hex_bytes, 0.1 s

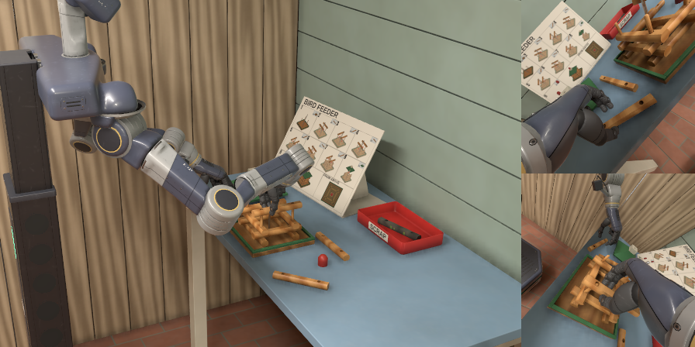R 35 901 1813, -3 100 9, -43 -9 90, 17, tips 16 31 124, 23 63 125, 7 63 125, -10 42 56, -22 42 51. L -131 982 2047, 10 100 1, -99 10 -13, 37, tips 15 -21 124, 24 -73 125, 7 -73 125, -10 -41 66, -21 -39 59. Base. Camera 1021, 0 40 92, 100 -1 0

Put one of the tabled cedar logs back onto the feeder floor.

8007F887D800800800FA18008008008008008008008008008008008008008008008008008008008008009C5800800800800800800800800800800800800800800800800800800
